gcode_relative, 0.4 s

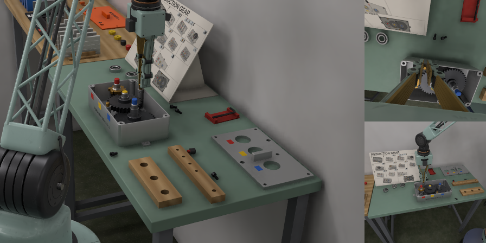R 613 -486 107, 0 0 -100, -100 -2 0, 10. Base. Camera -1006 161 869, 80 -39 -46, -41 -91 5

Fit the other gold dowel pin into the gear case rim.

G91 G1 X-0.1 Y0.0 Z-5.8 A0.0 B0.0 C0.0 S0.5
